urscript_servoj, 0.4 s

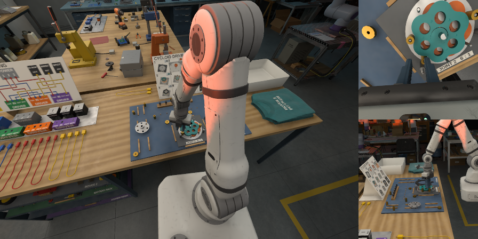R joints -13 21 133 0 26 35, 425 86 74, 1 0 -100, -36 -93 0, 24. Torso joints 544. Base. Head -6 52. Camera -3 141 708, 61 -7 -79, -11 -99 0
servoj([-0.2316, 0.3658, 2.3235, -0.0028, 0.4458, 0.6060])
rq_move(199)
set_torso([0.544])
set_base([0.000, 0.000, 0.0000])
set_head([-0.1124, 0.9056])

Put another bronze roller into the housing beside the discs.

servoj([-0.3467, 0.4939, 2.0720, -0.0051, 0.5713, 0.6934])
set_base([0.000, 0.000, -0.0002])
